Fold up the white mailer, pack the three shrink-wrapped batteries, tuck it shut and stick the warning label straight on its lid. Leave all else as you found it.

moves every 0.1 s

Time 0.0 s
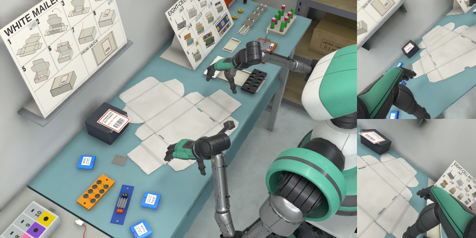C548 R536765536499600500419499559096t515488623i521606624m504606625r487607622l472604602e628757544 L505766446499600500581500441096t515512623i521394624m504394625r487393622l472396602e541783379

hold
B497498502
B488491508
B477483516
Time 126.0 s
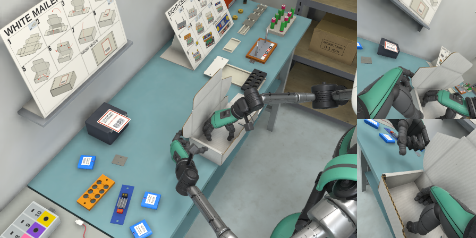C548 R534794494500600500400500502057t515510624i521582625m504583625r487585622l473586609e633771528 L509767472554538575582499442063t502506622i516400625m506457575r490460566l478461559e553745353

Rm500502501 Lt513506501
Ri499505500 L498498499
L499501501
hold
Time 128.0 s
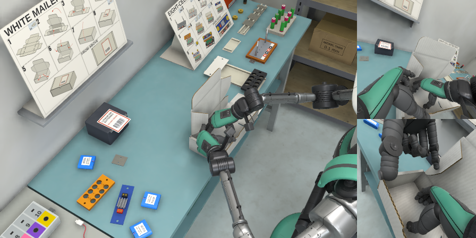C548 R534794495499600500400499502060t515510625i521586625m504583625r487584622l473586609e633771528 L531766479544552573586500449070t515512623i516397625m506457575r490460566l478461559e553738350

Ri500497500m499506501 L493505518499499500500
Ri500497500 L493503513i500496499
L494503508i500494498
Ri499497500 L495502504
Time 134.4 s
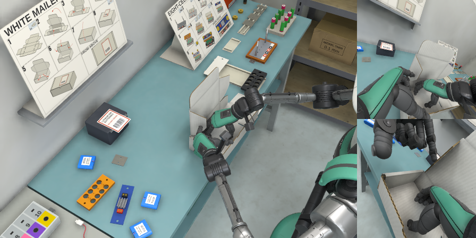C548 R534794495499600500400499502053t515514624i520580625m504583625r487584622l473586609e633771528 L529764475545550573585500447072t515512623i515394624m506457575r490460566l478461559e554734347

L502506522498498501500
L499507521498498501500
L495507519
L493505514499499500500
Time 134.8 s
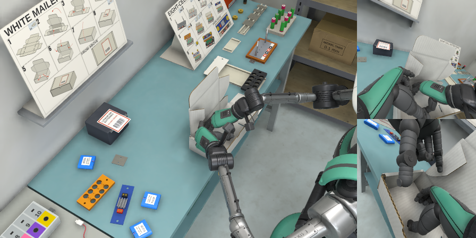C548 R534794495498600500400498502053t515513624i520580625m504583625r487584622l473586609e633771528 L529766483543553573586500450071t515512623i515395624m506457575r490460566l478461559e550737354

L493504510
L494502506
L496501503
L497501502
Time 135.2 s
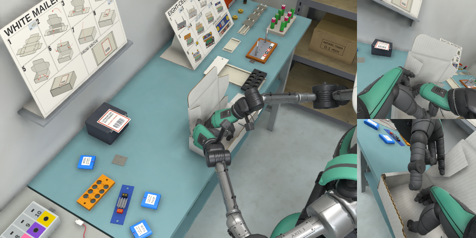C548 R534794495498600500400498502053t515513624i520580625m504583625r487584622l473586609e633771528 L527767486542553573587500450071t515512623i515396624m506457575r490460566l478461559e549738356

hold
Li500498499
hold
Li500497499
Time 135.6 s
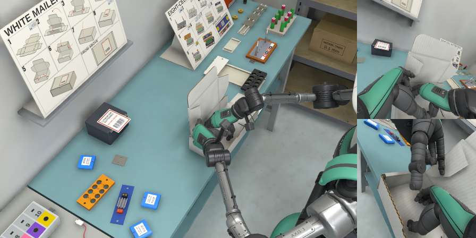C548 R534794495498600500400498502053t515513624i520580625m504583625r487584622l473586609e633771528 L527767486542553573587500450070t515512623i515397625m506457575r490460566l478461559e549739356

hold
Li500494498
L499501500
L504501494
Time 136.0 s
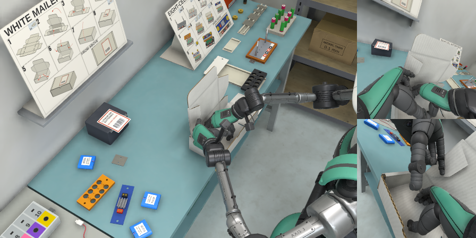C548 R534794495498600500400498502053t515513624i520580625m504583625r487584622l473586609e633771528 L527767486542553573587500450071t515512623i515395624m506457575r490460566l478461559e549739356

L510500485499501500500i500496499
L513499480499503501500
L513498479498504501500
L513498479497505502500
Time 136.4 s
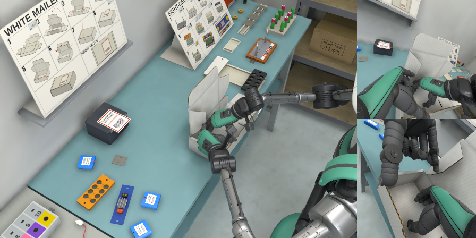C548 R534794495498600500400498502053t515513624i520580625m504583625r487584622l473586609e633771528 L531767479543554572585501448072t515512623i515393623m506457575r490460566l478461559e552735349

L513496479495506503500
L512495479492508505500i500501500
L511494480489509507500
L509494485487510509500
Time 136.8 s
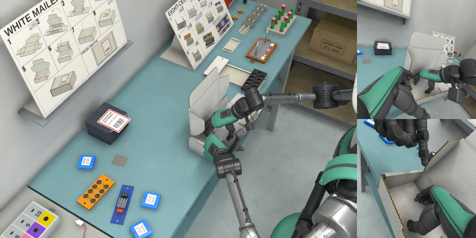C548 R534794495498600500400498502053t515513624i520580625m504583625r487584622l473586609e633771528 L538765468546566560579501439070t515512623i515397624m506457575r490460566l478461559e556730342

L506495491488510509500i500498499
L504497497489510509500
L504498501489510510500
L504498505489510511500e488497514
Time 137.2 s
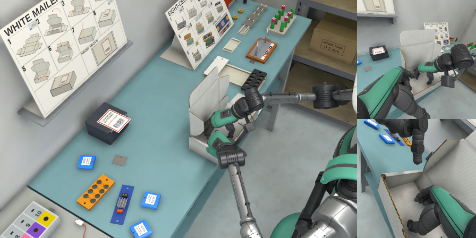C548 R534794495498600500400498502053t515513624i520580625m504583625r487584622l473586609e633771528 L540764465542581541570501428069t515512623i515399625m506457575r490460566l478461559e555729344

L505498508490509510500
L502499507493506507500
hold
hold
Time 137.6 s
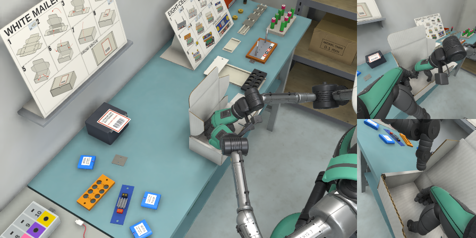C548 R534794495498600500400498502053t515513624i521580625m504583625r487584622l473586609e633772528 L542763467536588529563500422069t515512623i515399625m506457575r490460566l478461559e551728349

hold
hold
L499501501
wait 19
Lm500500501
Li502495499m499498513r500501505l501500502
Li504495499m498484535r499498528l502503515
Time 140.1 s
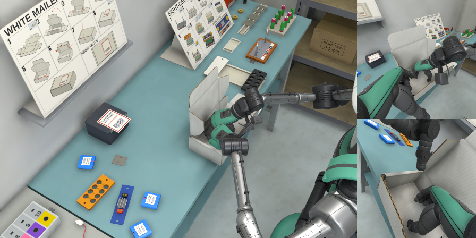C548 R534794495498600500400498502053t515513624i520580625m504583625r487584622l473586609e633772528 L542763466536588530563500422070t515512623i516398625m506457578r490460567l479461560e551728349

Li505496499m498453547r497470552l499487541
Li504499500m499442536r497441549l494455546
Lm500453515r499442528l491435527
Lr500461506l492446503
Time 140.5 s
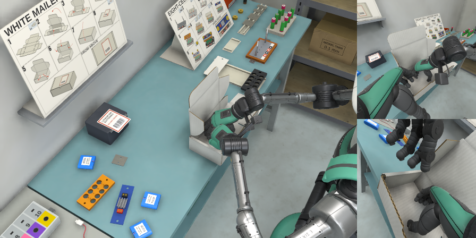C548 R534794495498600500400498502053t515513624i520580625m504583625r487584622l473586609e633772528 L542763466536588530563500422096t515512623i521395624m504402626r487411623l474424609e551728349

Lm500492499r501483498l499474494
Lr500492498l501491496
hold
hold
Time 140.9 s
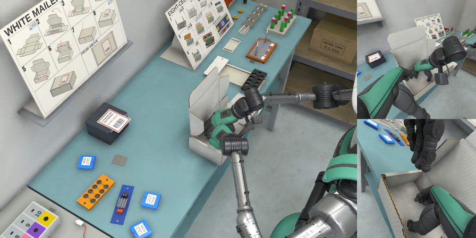C548 R534794495498600500400498502053t515513624i520580625m504583625r487584622l473586609e633772528 L542763466536588530563500422096t515512623i521394624m504394625r488394621l472396602e551728349

R501504501 Lt500494501i500502500m500503500r500502500l500501501
R502494502t500497501i501504500m500501500 L499501503499501500500t500492501i500505501m500506500r500506500l500503502
R503480506t500497500i500504500m500502500r500501500l500501500 L501501513496505504500t500493501i500505501
R506468510t500497500i500503499r500502500l500502500e497488511 L503501524492509508500i500506500m500506500r500506500l500503501
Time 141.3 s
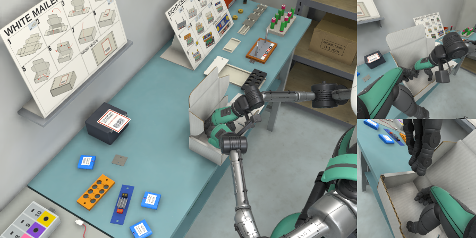C548 R535791496500600500400500502059t515510624i521584625m504584625r487584622l473587609e633770529 L542764468535590527561500421091t515505624i521399625m504399625r488399621l472398604e549728352

R512466516i500502500 L503502529491511510500t500493501i500505501m500502500l500504502
R517471521500501498500 L501505528491512510500t500499500i500502500m500502500l500501501
R524474526500501496500 L498506524492512511500l499500500
R530477529500501495500 L496507521493513512500
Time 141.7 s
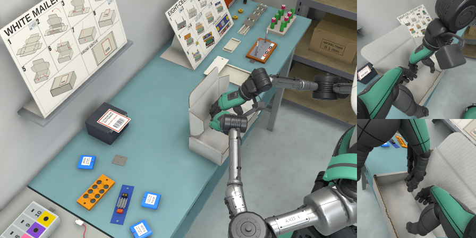C548 R542778504502600500400502503062t515508624i521586625m504585625r487586622l473588609e635766535 L542766479525596509547497412085t515502625i521403625m504402625r488402621l472402606e542729368

R535480532500501494500 L493509518494513512500
R537484534499501493500 L491510516495514512500t500501500
R538487535499502492500 L490514514496514512500
R536490533500502492500 L490519513497513511500e498502515
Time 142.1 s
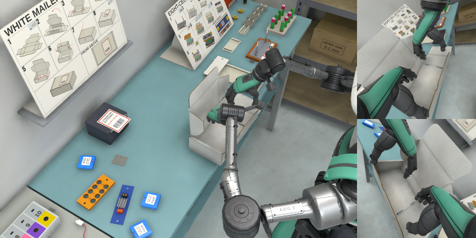C548 R558771518511599499401511505062t515508624i521586625m504585625r487586622l473588609e646762543 L538770486508600498528496404086t515504624i521403625m504402625r488402621l472402606e539730379

R523494521500501495500 L492528509499508507500e500507510
L495536504500504504500e501511504
L497542500
L498540500
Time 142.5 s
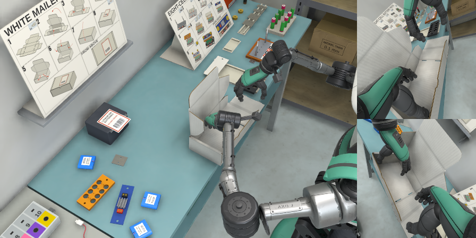C548 R564769523515599499401515506062t515508624i521586625m504585625r487586622l473588609e650761545 L535785489501600496521496402086t515504624i521403625m504402625r488402621l472402606e539734382

L500531500
L501521500
L501510500
Lm500500501
